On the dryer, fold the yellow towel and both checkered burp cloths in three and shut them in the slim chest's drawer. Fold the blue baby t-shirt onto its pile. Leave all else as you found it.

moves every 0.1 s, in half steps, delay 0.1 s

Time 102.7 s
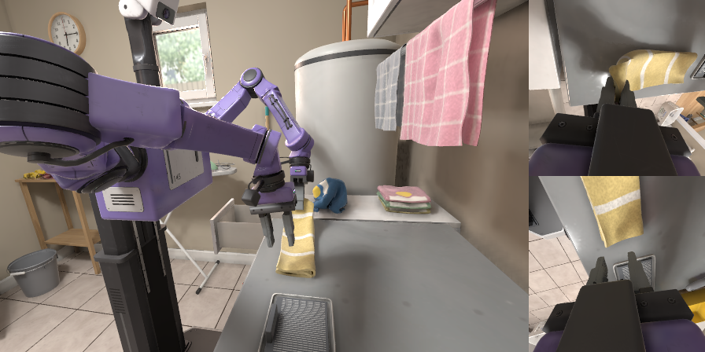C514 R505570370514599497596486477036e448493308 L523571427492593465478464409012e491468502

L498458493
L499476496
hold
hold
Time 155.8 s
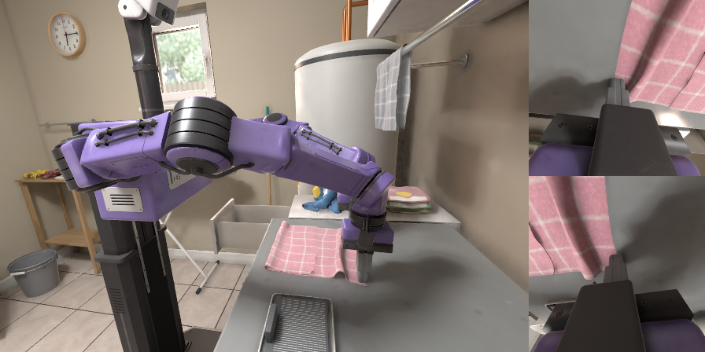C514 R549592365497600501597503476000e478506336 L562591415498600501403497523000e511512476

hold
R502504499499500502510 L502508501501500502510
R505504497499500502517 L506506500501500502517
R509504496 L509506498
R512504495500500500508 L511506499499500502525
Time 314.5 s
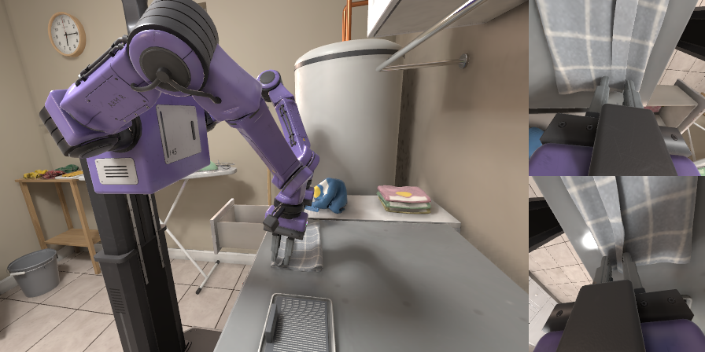C514 R505589383484599506593517469019e474477333 L519589433482598504405482523024e508474485

R496496499498500493500 L496504501495500476500
R496496499496500491495 L493504502494500477497
R498496499495500488493 L493502502496500484500
R500496500495500488500 L493500502
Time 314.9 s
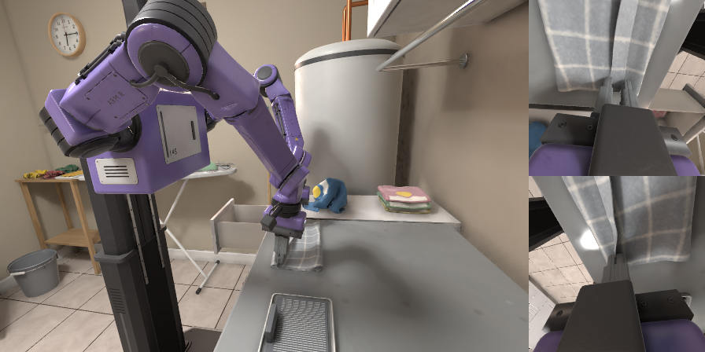C514 R504588383488599504594512469002e473475334 L518590433494600502403494524018e506469482

R502496501
hold
hold
hold
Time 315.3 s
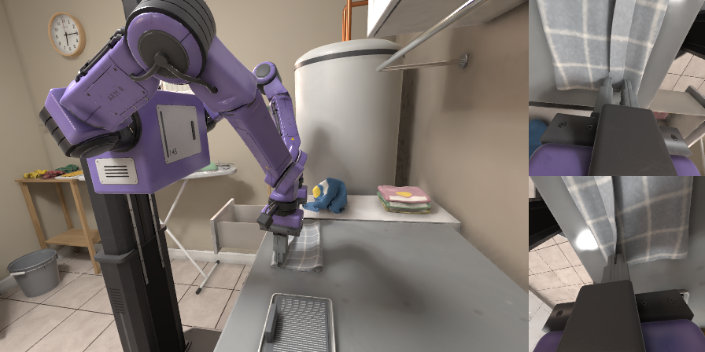C514 R504588383491600503594509469002e473473335 L517590434495600501403495524018e505468482

R500500500501500498500
hold
hold
hold
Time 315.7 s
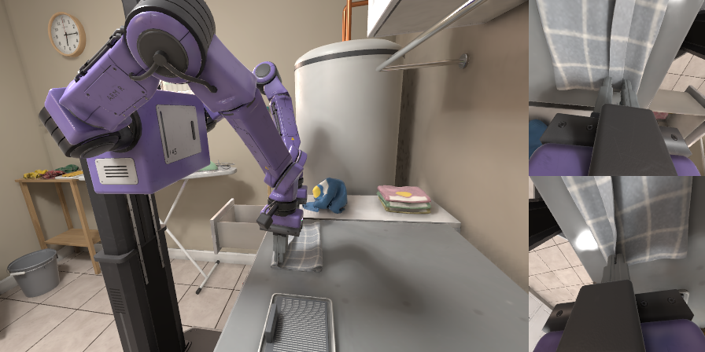C514 R504588383492600503595509469002e473473335 L517590434495600501403495524018e505468481

R500496500499500496500 L500492500501500502503
R500492500498500493500 L498484499502500507508
R498488499494498486500 L499476496502500513500
R498484501492496479500 L499472489503500520510
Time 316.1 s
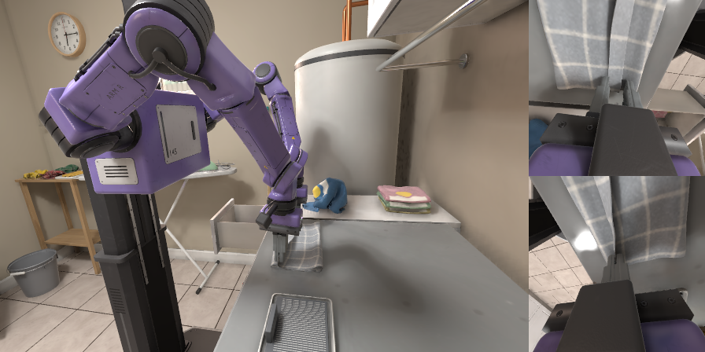C514 R504587383494600502595506469002e472471335 L517588433492600502403492524026e505468483

R498482499490494470500 L499476468500500527500
R498480501487494465500e488438549 L499482446497500530509
R499478502488494461500e488434561 L497488424494500534500
R500478500486494461500e489438568 L496492413492502533500
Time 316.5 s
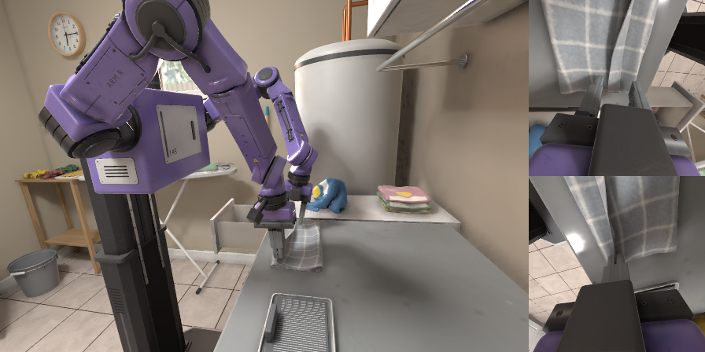C514 R504584383514599496595486472002e471463342 L517585426476597502406476524045e508474483

R500476500488492461500 L494498419492502527500
R500478500490492464500 L493506431494502519500
R501480502492492469500 L493512452497500512500
R503484503495494476500 L495514467498500508500
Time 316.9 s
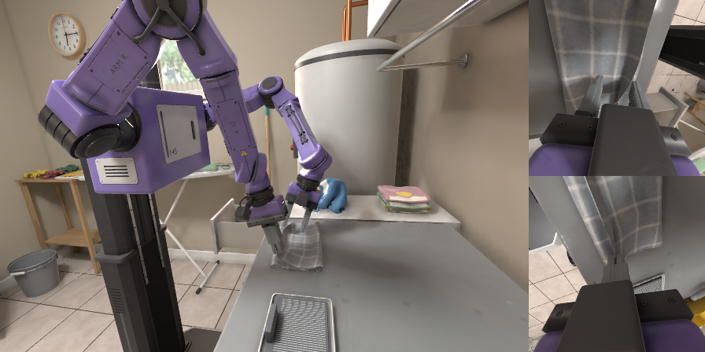C514 R504581383531595492592468477002e469456350 L516586416466594499409467525045e510482478

R503490503496496484500
R502494501 L499506489
hold
hold
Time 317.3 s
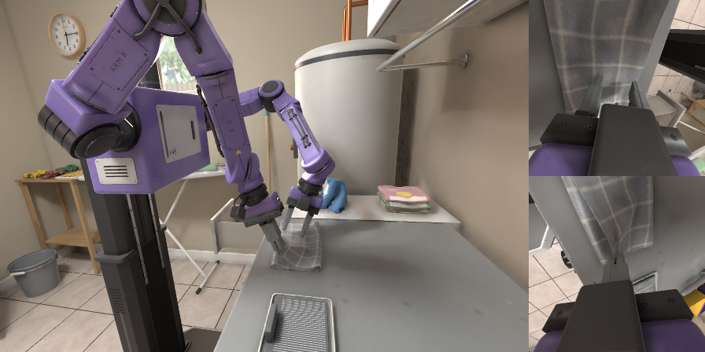C514 R504580383536593491590463478002e469455351 L516587414464593499410466526045e510484476

L500500500
hold
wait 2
R500502500499500496500 L499496502501496496500
R498504501497500489500 L499490502502490492500
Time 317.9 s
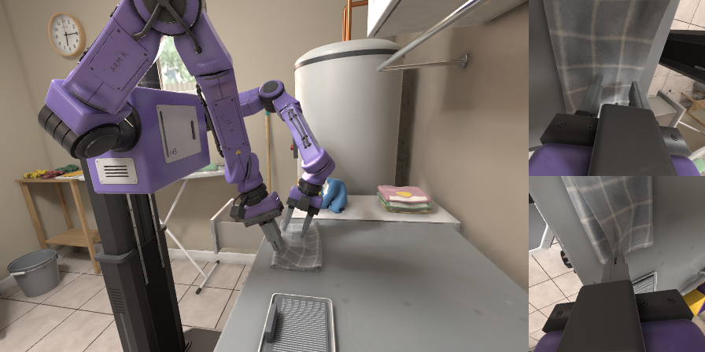C514 R504580383536593491590463478002e469455351 L516587414465594499409466525045e510484476

R494508500495500480500 L501482504506482487500
R491510502493500473500 L500476506507474483500e488454505
R491510502492500469500 L502474509510470480500
R493510502493500467500 L502472509511468478500
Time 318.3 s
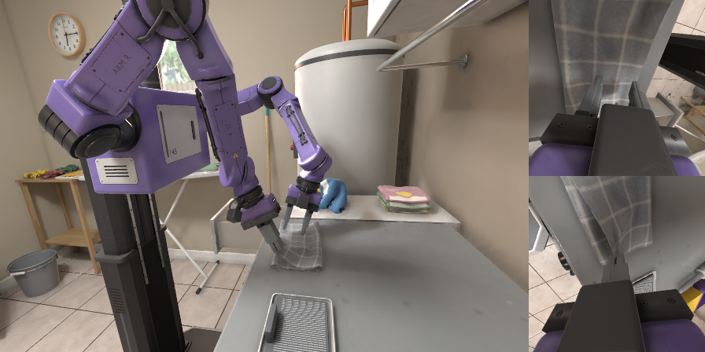C514 R504581383544589489586454479002e471459351 L516584415471596498406471516045e509478477

R495510503493498467500 L503474511511466478500
R495510503494498469500 L503476511510466480500
R495508503493498473500 L505476512507464483500
R495508503494500477500 L505478512506462487500
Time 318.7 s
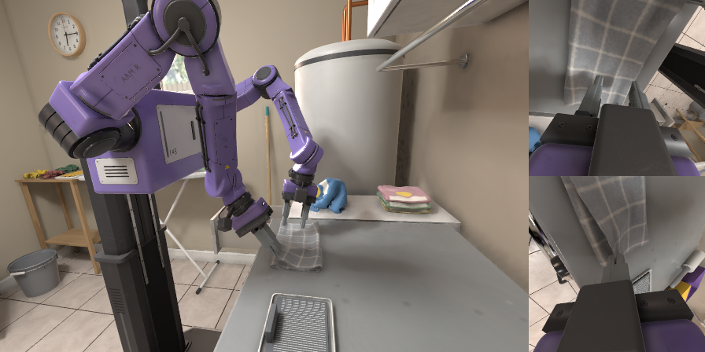C514 R503583383558580486578440481002e476464354 L517581416482598499402482498045e505469474

R493508502495500482500 L505478512503460488500
R495508503495500482500 L504480514503460488500
R496508501497500482500 L504480514503460488500
R496508501495500482500 L506482516505460489500
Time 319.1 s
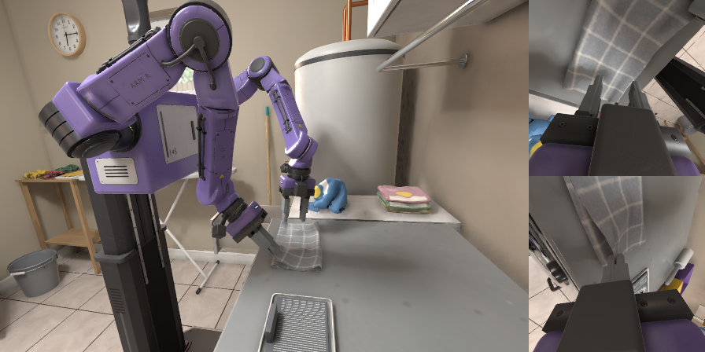C514 R502584384566573484571432483002e479469358 L517578418488599498403488478045e501462473

R496506499497500482500 L506482516505460489500
R496506501494500484500 L507484519505460489500
R498504499494500484500 L505484518503462488500
R498504499496500484500 L507486519503462488500
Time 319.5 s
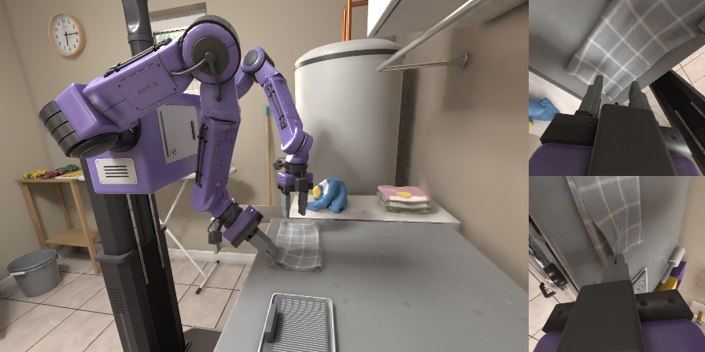C514 R501585384572567483565426484002e481473361 L518575420494600499409494458045e497457471

R500502500496500484500 L506488516503466490500
R500502500498500487500 L506490514502472492500
hold
hold
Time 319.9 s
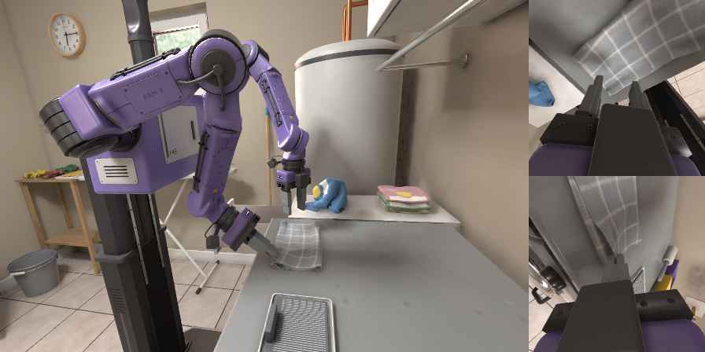C514 R501585384577561481560421486002e482477364 L519573423499600500418499443045e493453469

hold
hold
hold
R500500500501500498510
R500502500499500498500
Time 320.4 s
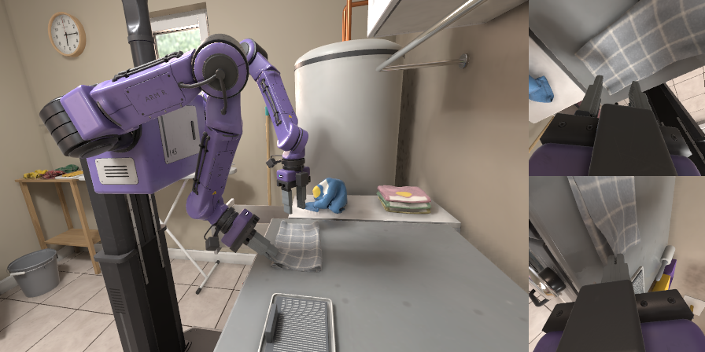C514 R501585384578560481559420486011e483477364 L519573423500600500419500441045e492453469

R498502501499500496500
R495502503499500496506
R486502504501500502500
R477502506503500511500
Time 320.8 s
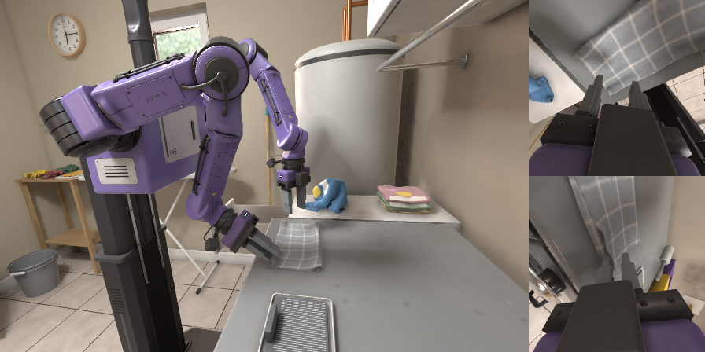C514 R501586384579559481557419486018e483479365 L519573423500600500419500441045e493453469

R471500506504500522500
R467498507508500531500
R467494507508500536500
R469492508511500541503
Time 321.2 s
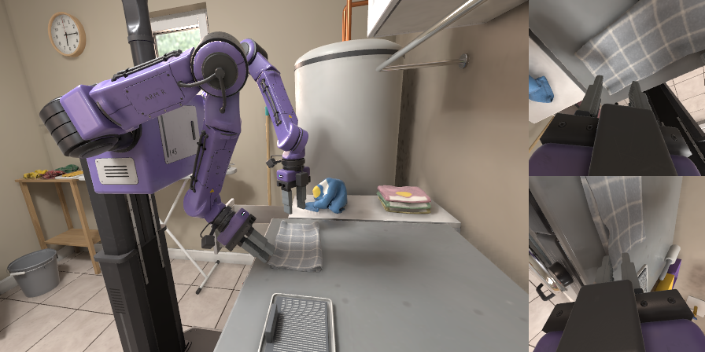C514 R497586384572567482565426484018e481474362 L519573423500600500419500441045e493453469

R472488504511500543500
R478486504512500545500
R482480499512500545500
R487474494512500545500
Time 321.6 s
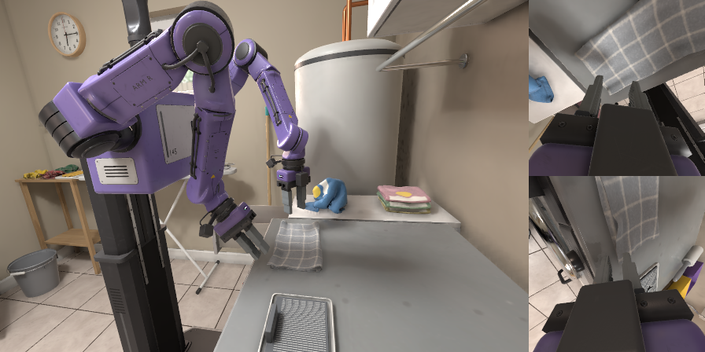C514 R493584385556582486580443481021e476464354 L519573423500600500419500441045e493453469

R489468488512500543500
R492462483512500543500
R492456477512500543500
R495452474512500543500e430436469
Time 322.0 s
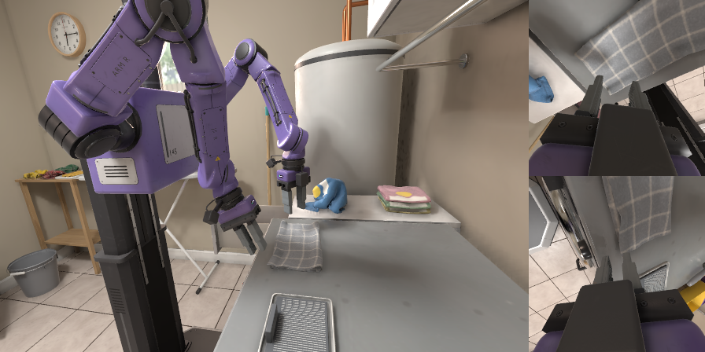C514 R491580383536593490590463479021e466454347 L519573423500600500419500441045e493453469

R497446466512500543500e430456446
R500442458512502543500e432486412
R501438446514502544500e432512384
R499438437514500546500
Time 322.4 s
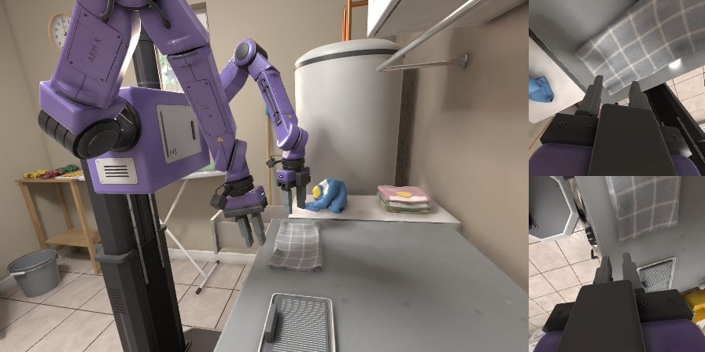C514 R491572378515599495596484477021e456449337 L519573423500600500419500441045e493453469

R498442437513500541500
R497452447511498534500
R496468463
R495482480502500513500
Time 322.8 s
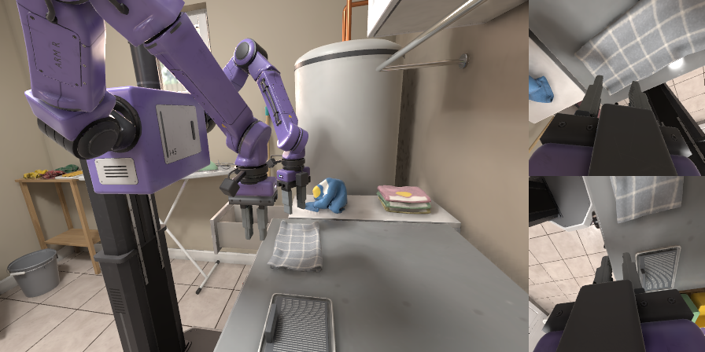C514 R492563369496600502597504477021e448453323 L519573423500600500419500441045e493453469

L499500502
R499498498499500504500
hold
hold
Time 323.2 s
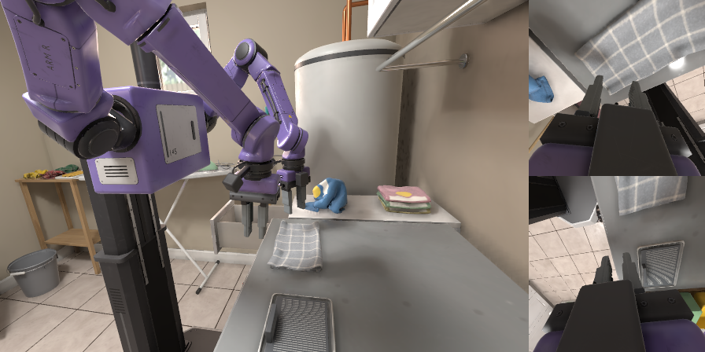C514 R491562367492600503597508477021e448453322 L519573423500600500419500441045e493453469

hold
L501500504500492500500
L504502507500484500500
L506504514499474502500
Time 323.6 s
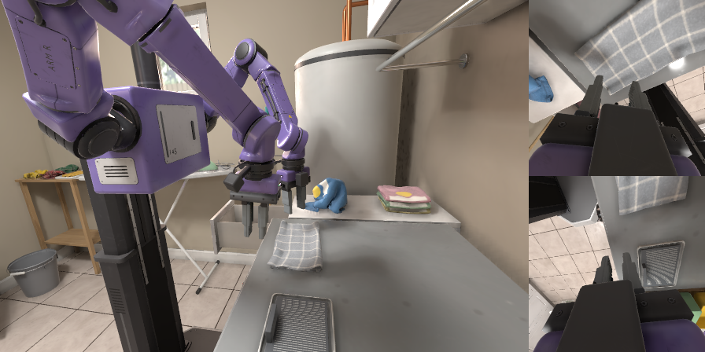C514 R491562367492600502597509477021e448453322 L520573424500600500422500438045e492452469

L508508517498466501500
L508514521498460501500
L508518521498456501500
L510522524498454501500e508508502
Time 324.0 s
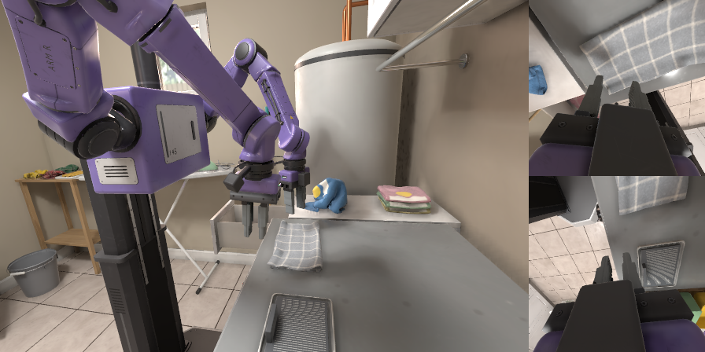C514 R491562367492600502597509477021e448453322 L521575426499600499434499425045e492453468

L508526521497454503500
L510528524497454503500
R500500500 L510532524498454501500
L510536524498454501500
